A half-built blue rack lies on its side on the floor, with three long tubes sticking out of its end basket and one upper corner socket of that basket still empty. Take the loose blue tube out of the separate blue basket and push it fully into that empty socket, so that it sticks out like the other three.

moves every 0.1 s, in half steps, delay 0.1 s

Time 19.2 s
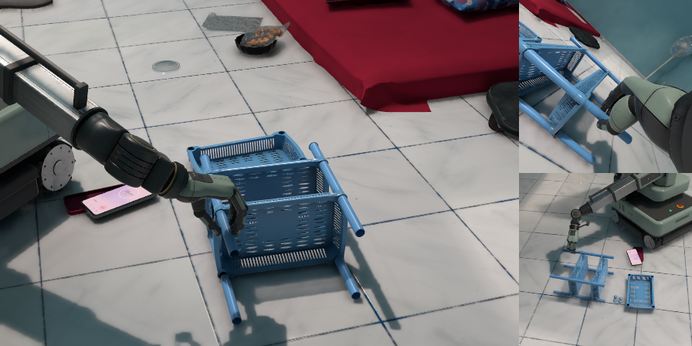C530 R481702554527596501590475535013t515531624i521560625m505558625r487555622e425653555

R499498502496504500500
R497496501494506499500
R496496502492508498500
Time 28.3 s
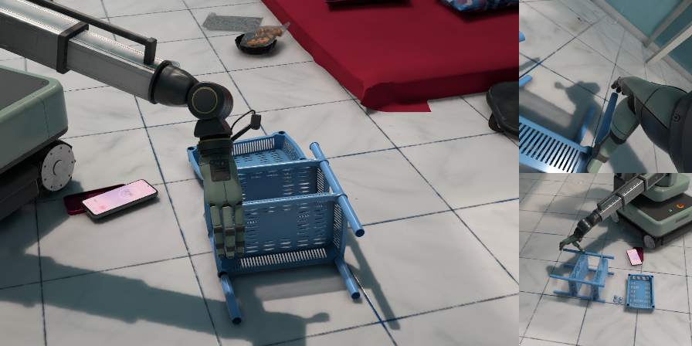C530 R483702552499600508518508402096t515467610i521626611m504626612r487627608e452644584

R501498503497500501500t500510506i500489507m500489507r500489508
Rt500507504i500489507m500489507r500489507
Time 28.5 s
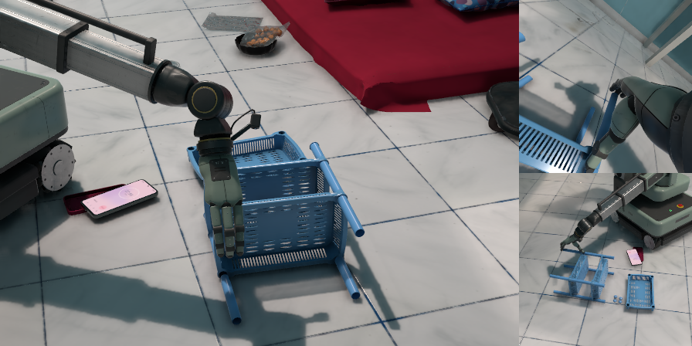C530 R483702552499600507518507402096t515473615i521620616m504620617r488620613e452644584

R499498502t500503502i500489506m500500499r500489507
R499496502498500499500t500493496i500489506m500502498r500489504
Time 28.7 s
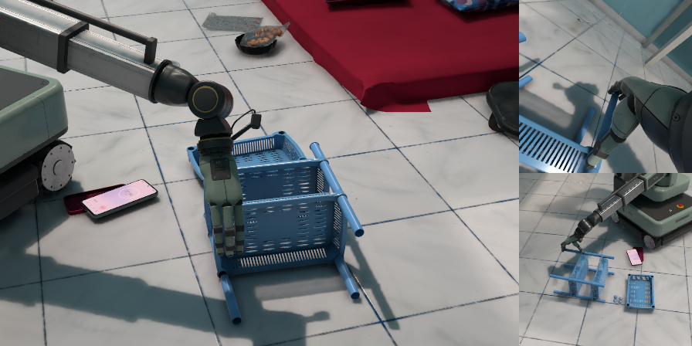C530 R483702552499600506518507402096t515475616i521613620m504616621r488613618e452644585

Rt500492494i500489504r500489502
Rt500497497i500500499m500499500r500501500
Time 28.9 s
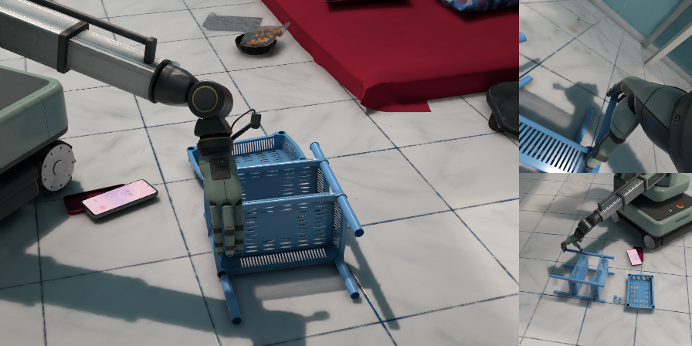C530 R483702553499600506518506402096t516472614i521606624m504618618r488605621e452644585

R501498503t500511505i500500499m500497501
Rt500520509i500495501m500494502
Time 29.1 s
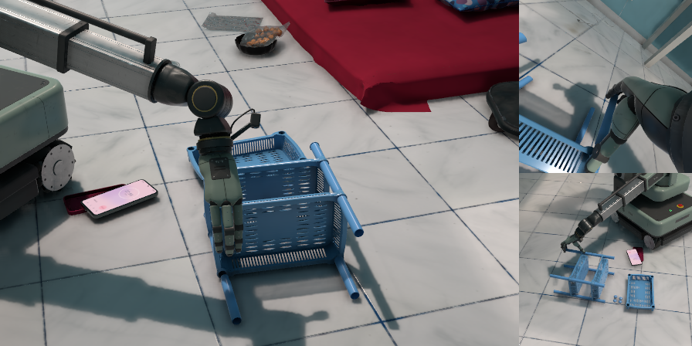C530 R483702553499600506518506402096t516470613i521604624m504618618r488606621e452644585

Rt500527509i500487504m500491503r500501500
Rt500524507i500488503m500489503
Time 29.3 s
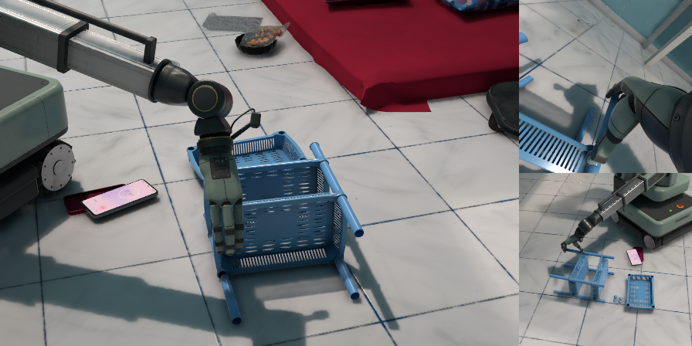C530 R483702553499600506518506402096t516480618i521601625m504618618r488608621e452644585

R498498499497500501500t500522506i500487503m500481506r500498500
Rt499526505i499490502r500495500
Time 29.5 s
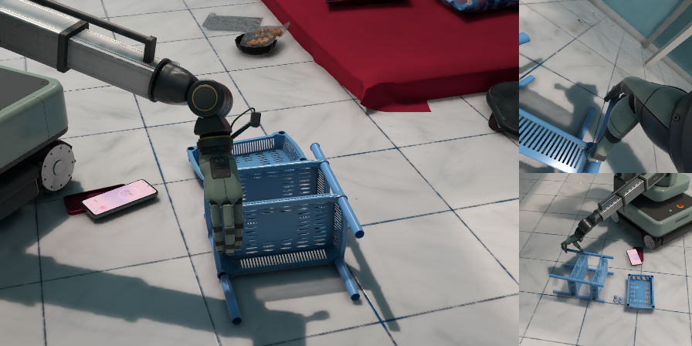C530 R483702553499600507519507402096t516482620i521592627m504618619r488608621e452644585

Rt499526505m501481506r500494500
R501502498i500496501m501481505r500495500
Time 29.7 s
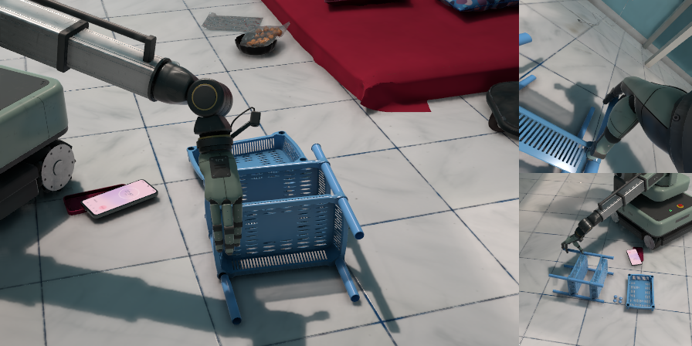C530 R483701553499600507519507402096t516484621i520585629m503617620r488604621e452644585

Ri500498500m501480505
hold
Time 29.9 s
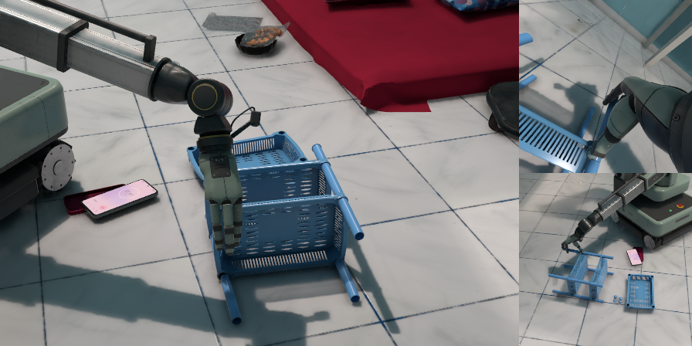C530 R483701553499600507519507402096t516484621i520584629m504616621r488601621e452643585

hold
hold
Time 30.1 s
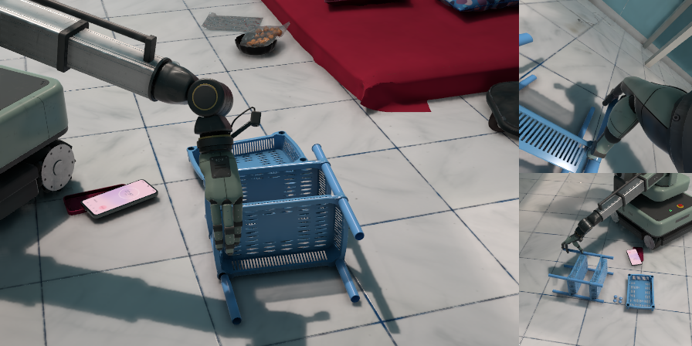C530 R483701553499600507519507402096t516484621i520582629m504616621r488601621e452643585

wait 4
Rm501481504
hold
Rt498523503m501480504
hold
Rt498522503
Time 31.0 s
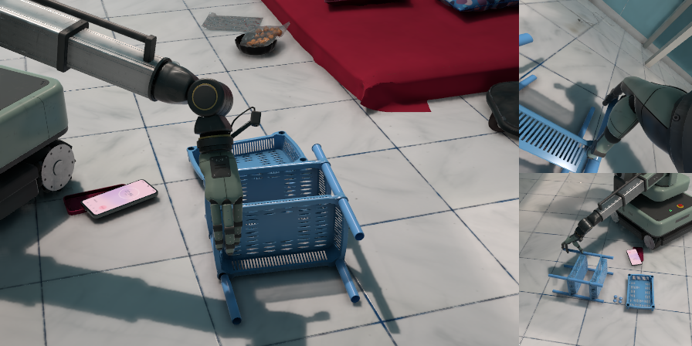C530 R483701553499600507519507402096t516485621i520582629m504616621r488601621e452643585

hold
hold
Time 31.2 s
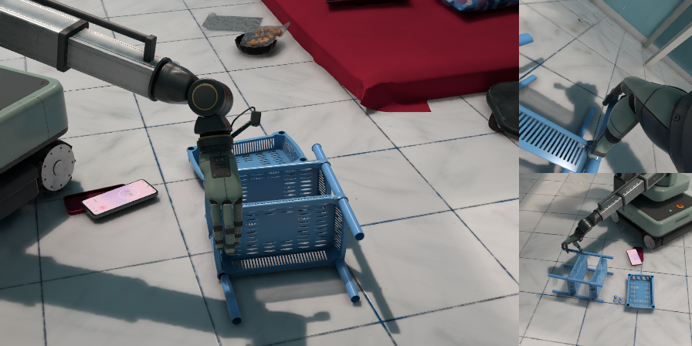C530 R483701553499600507519507402096t516485621i520582629m504616621r488601621e452643585

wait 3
Rt498521503
Rm500479504
hold
hold
Rm501479504
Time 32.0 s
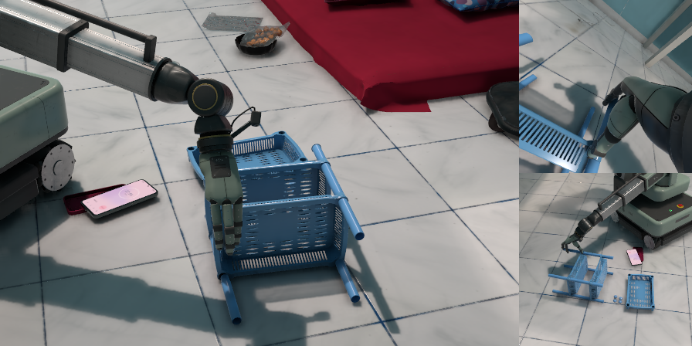C530 R483701553499600507519507402096t516485621i520582629m504616621r488601621e452643585

hold
hold
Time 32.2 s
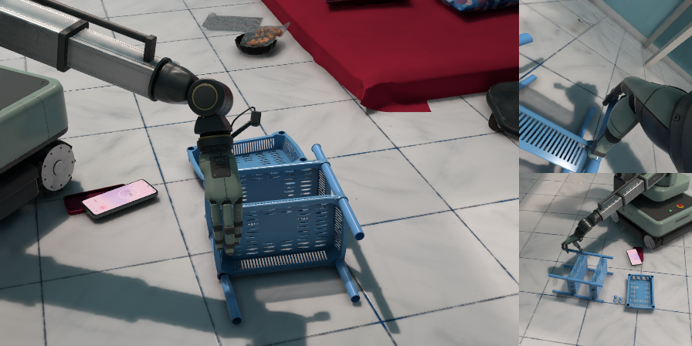C530 R483701553499600507519507402096t516485621i520582629m504616621r488601621e452643585

hold
hold
Rt498520503
hold
hold
Rm501478504
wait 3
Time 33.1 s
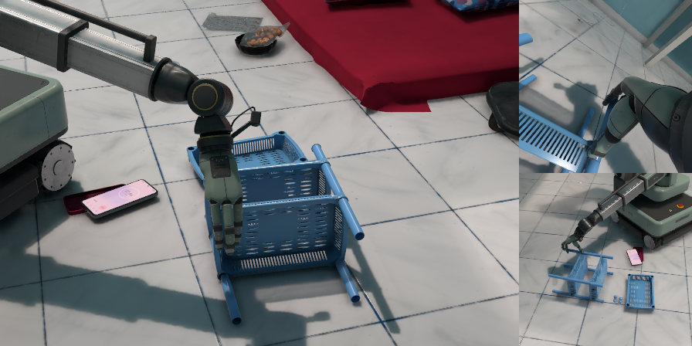C530 R483701553499600507519507402096t516485621i520582629m504616621r488601621e452643585

hold
Rm500478504
hold
Rt498519503
hold
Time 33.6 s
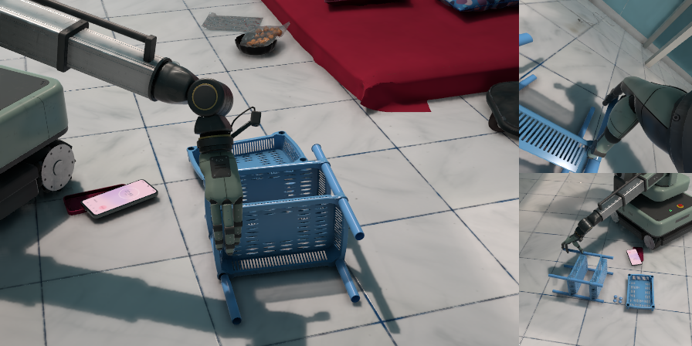C530 R483701553499600507519507402096t516485621i520582629m504615621r488601621e452643585

hold
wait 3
Rm501478504
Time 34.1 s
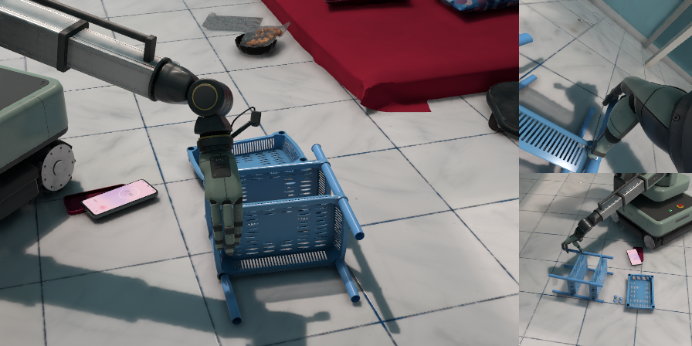C530 R483701553499600507519507402096t516485621i520582629m504615622r488601621e452643585

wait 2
Rt497519503
hold
Rm501478504
R498504499
hold
Rt498519503m501478504
hold
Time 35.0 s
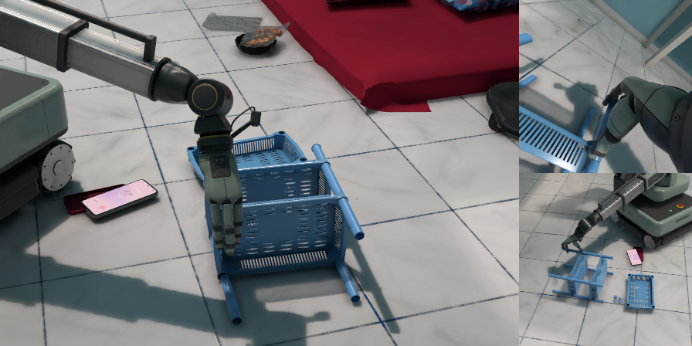C530 R483701553499600507519507402096t516485621i520582629m504615622r488601621e452643585

hold
Rt497518503m500477504
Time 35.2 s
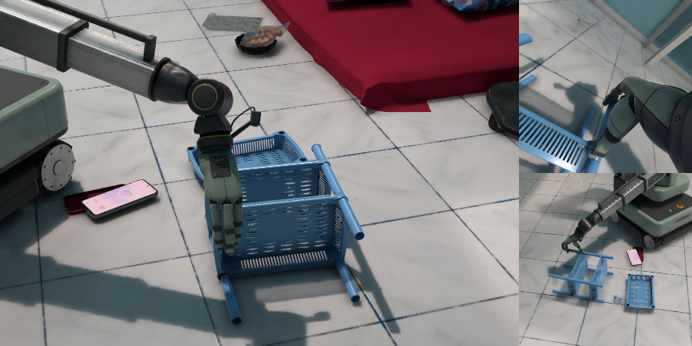C530 R483701553499600507519507402096t516485621i520582629m504615622r488601621e452643585

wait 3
Rm501478504
hold
hold
Rt500501500i500511499m500511496r499510498
Ri501513498m500512495
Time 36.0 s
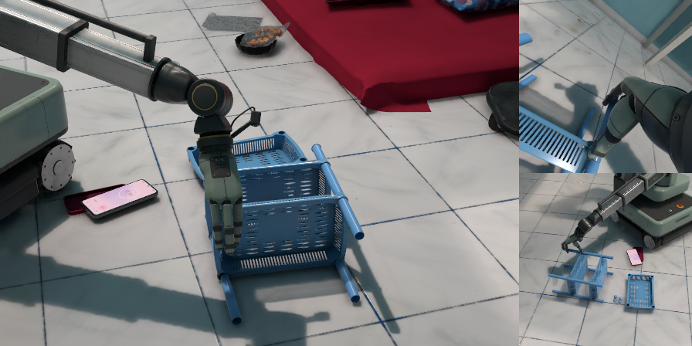C530 R483701553499600507519507402096t516484621i520582629m504614622r488601621e452643585

Rt500501500i501513498m500512495r499509498
Ri501512497m500509496r500506498
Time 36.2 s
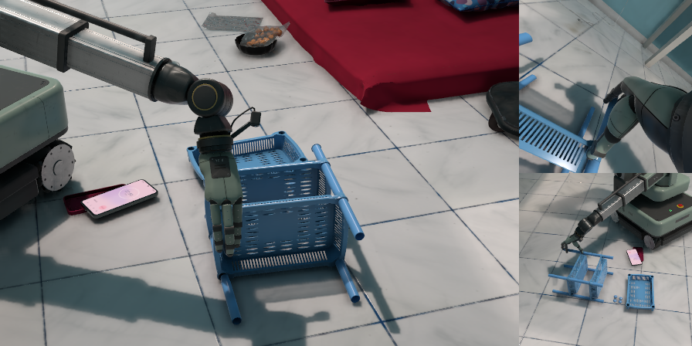C530 R483702553499600507518507402096t516484621i520592628m504623619r487609620e452644585

Ri501512497m500503500r500505499
Rr500504499
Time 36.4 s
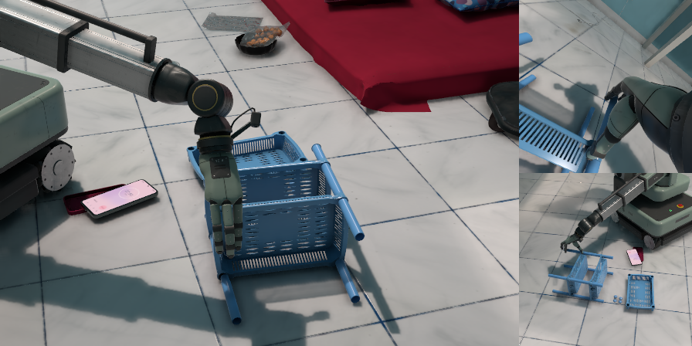C530 R483702553499600506518506402096t517483621i521600626m504629616r487612619e452644585

Ri500507497m500498502r500504499
Rt499502501i500509496m500498501
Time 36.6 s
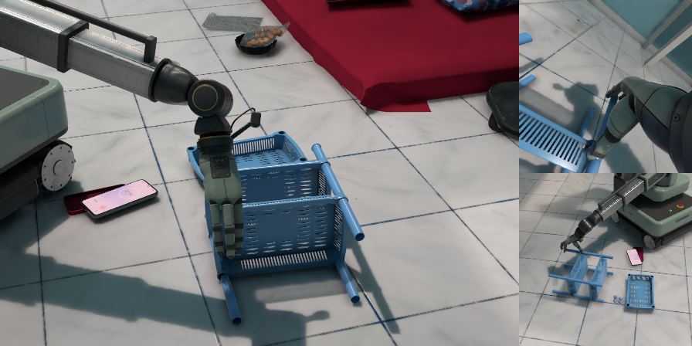C530 R483702553499600506518506402096t517483620i522606624m504630617r487616618e452644585

Ri501510495
Ri501507497
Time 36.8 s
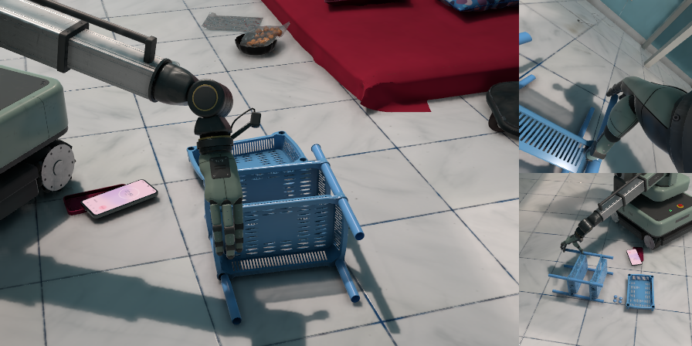C530 R483702553499600506518506402096t517482620i522610622m504628618r487618617e452644585

hold
hold
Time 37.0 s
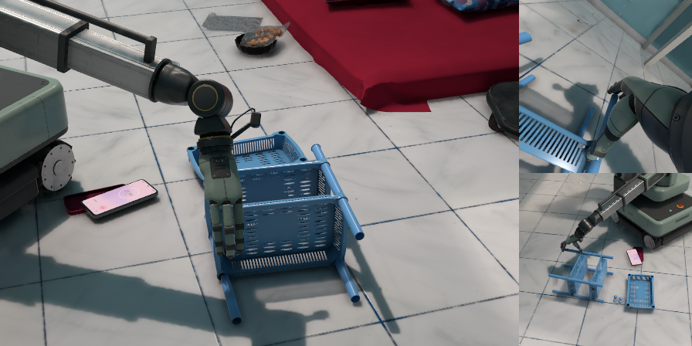C530 R483702553499600506518506402096t517482621i522616619m504628618r487618617e452644585

hold
R500492500
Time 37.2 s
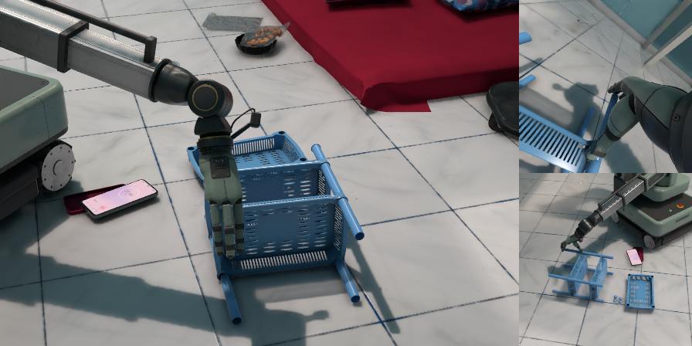C530 R483702553499600506518506402096t517482621i523617619m504628618r487618617e452644585

R500484500
R500470500
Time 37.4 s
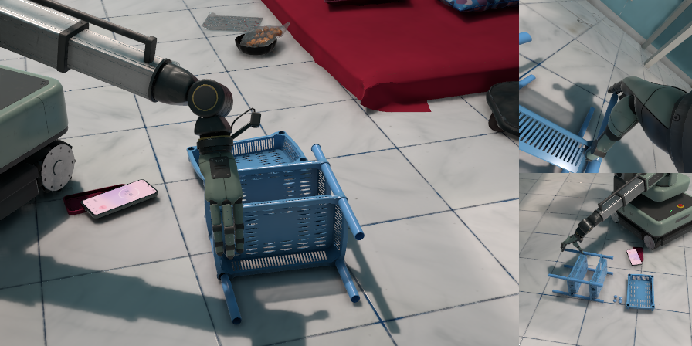C530 R483702553499600506518506402096t517483621i523617619m504628618r487618617e452644585

R499456502
R500434504m500500501
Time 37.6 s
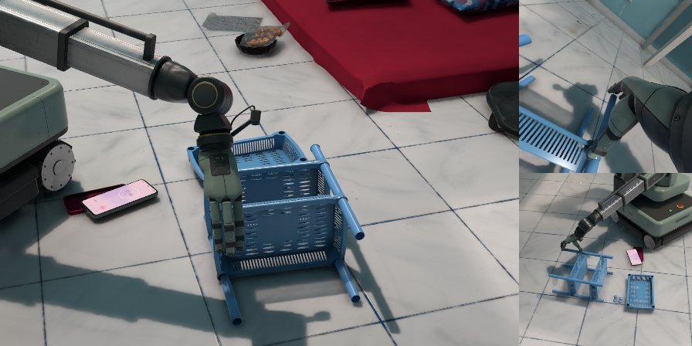C530 R483700553499600505518505402096t516484621i523617619m504628618r487618617e452642585

R500414507
R497400512m500500502
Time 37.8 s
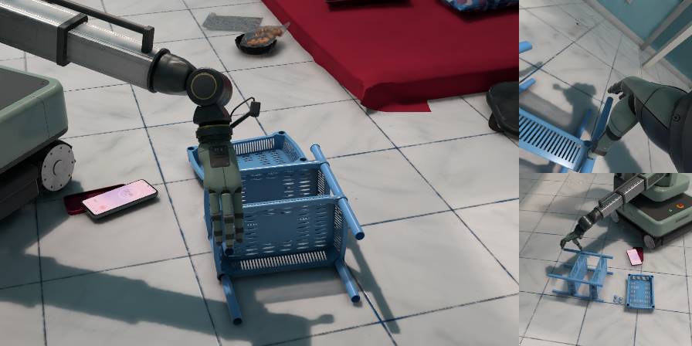C530 R483695553499600505518505402096t516485621i523617619m504628618r487618617e452638586

R495394516
R496398519m500500501
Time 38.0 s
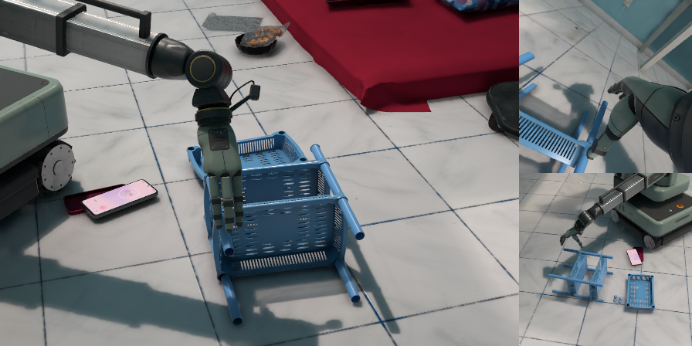C530 R483686554499600505518505402096t516485621i523617619m504628619r487618617e452630586

R496410519
R497434517
